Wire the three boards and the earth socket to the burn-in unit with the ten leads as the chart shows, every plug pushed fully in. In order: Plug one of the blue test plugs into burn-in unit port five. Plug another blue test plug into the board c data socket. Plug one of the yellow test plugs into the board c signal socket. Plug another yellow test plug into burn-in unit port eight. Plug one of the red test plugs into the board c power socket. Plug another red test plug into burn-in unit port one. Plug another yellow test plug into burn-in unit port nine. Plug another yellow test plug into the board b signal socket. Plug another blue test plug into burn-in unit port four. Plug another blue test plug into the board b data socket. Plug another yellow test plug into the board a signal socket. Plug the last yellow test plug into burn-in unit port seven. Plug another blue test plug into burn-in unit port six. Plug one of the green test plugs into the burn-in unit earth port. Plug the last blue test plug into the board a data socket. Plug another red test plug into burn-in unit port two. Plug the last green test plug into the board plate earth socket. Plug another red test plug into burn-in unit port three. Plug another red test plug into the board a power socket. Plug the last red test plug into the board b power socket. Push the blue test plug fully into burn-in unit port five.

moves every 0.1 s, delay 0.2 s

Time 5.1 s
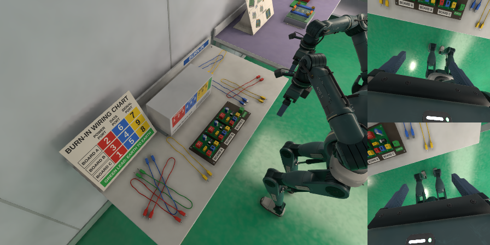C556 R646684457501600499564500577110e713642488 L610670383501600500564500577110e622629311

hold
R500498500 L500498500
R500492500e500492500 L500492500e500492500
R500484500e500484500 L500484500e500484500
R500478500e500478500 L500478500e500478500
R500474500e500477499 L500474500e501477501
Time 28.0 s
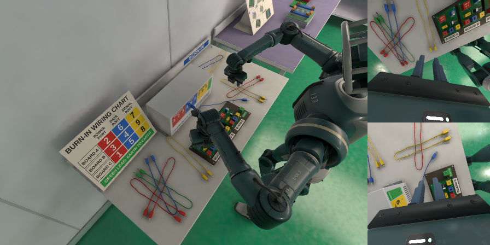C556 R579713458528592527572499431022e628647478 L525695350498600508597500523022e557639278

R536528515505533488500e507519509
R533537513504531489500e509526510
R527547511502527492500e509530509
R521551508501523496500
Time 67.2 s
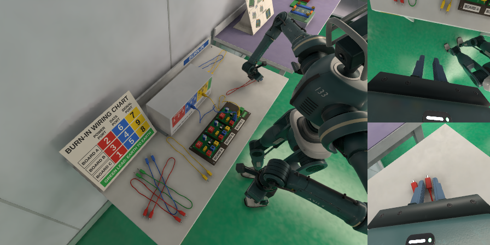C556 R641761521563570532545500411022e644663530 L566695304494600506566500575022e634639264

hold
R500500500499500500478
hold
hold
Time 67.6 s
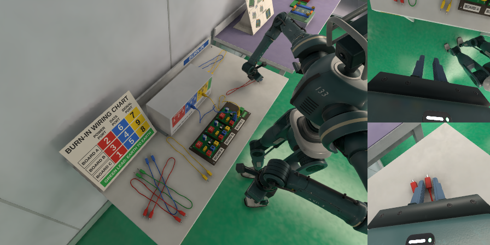C556 R641762521563570532545500411022e643664529 L566695304494600506566500575022e634638264

hold
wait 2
R500491500
R499479499
R496462496500502501500
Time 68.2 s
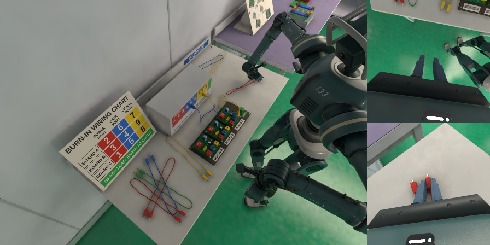C556 R641762521563571531545499411013e643663529 L566695304494600506566500575022e634638264

R493449493500503501500
R488442488500505500500
R483442483500506501500
R476445476499508502500e507499499
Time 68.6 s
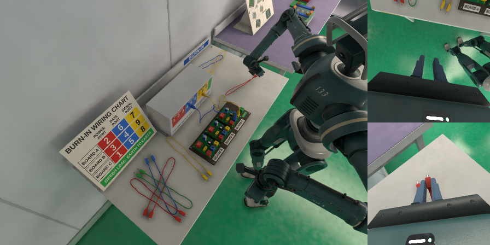C556 R639748520563572530543500410013e653658530 L566695304494600506566500575022e634638264

R471451470498510504500e495503500
R466459464497512506500e482504501
R462467458497513509500
R459476454497514512500
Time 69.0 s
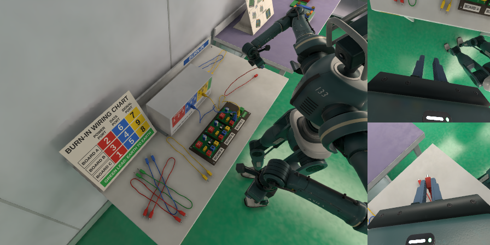C556 R630725510562575522533500406013e657656530 L566695304494600506566500575022e634639264

R458484450497515514500
R457490448497516516500
R457494447498516518500
R458497447499516520500e465496494 Le500500500
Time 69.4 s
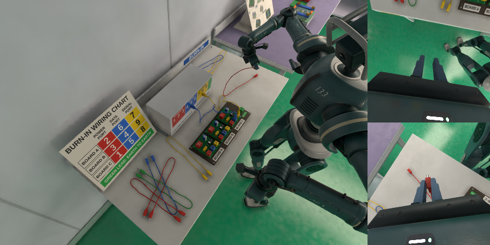C556 R613714492552585508514501401013e645657530 L566695304494600506566500575022e634639264

R459499446500515522500
R460499446501515523500
R462501446502515524500
R465503446503515525500
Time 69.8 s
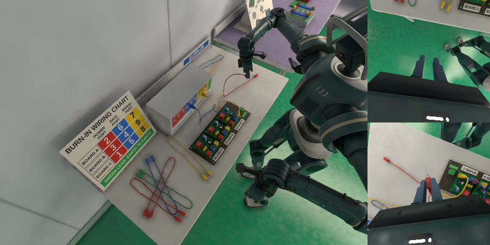C556 R595712470527596499492501400013e630656527 L566695304494600506566500575022e634639264

R468505446505515525500e442498468
R473509447507515525500
R478515448509515526500
R488523451510514525500
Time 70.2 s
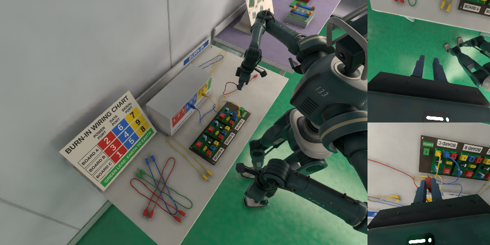C556 R581713448492600503470501405013e608656517 L566695304494600506566500575022e634638264

R498530455511513524500e445524416
R508538462511512523500e456518408
R513543471511510520500e471515407
R510541484510508516500e487523432
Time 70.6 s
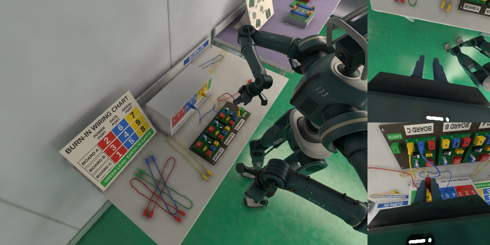C556 R575722429461589523451501413013e582662488 L566695304494600506566500575022e634638264

R504535496507507512500e499528459
R497523504504504507500
R493511506
R495503505
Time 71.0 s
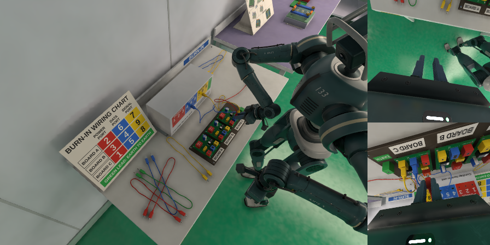C556 R578739421444572541440500420013e575671459 L566695304494600506566500575022e634639264

R498501502
hold
hold
hold
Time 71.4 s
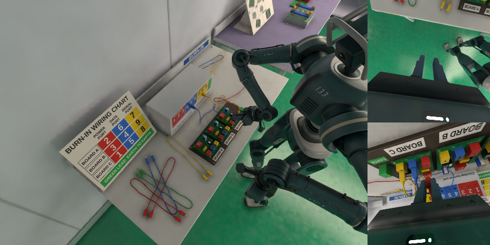C556 R576742423443570543439500420013e575672459 L566695304494600506566500575022e634639264

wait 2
R500501500
R500503500
R499505499501500500500
R499506499
R500506499
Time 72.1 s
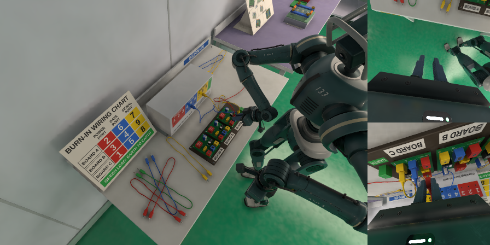C556 R576743423443570543439500420013e575672459 L566695304494600506566500575022e634639264

R500506500
R500506500
R500506500
R500505500
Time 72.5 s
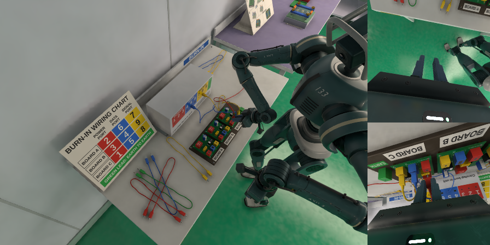C556 R576746422443570544439500420013e576674458 L566695304494600506566500575022e634639264

R500505500
R500506500
R500506500
R500506500
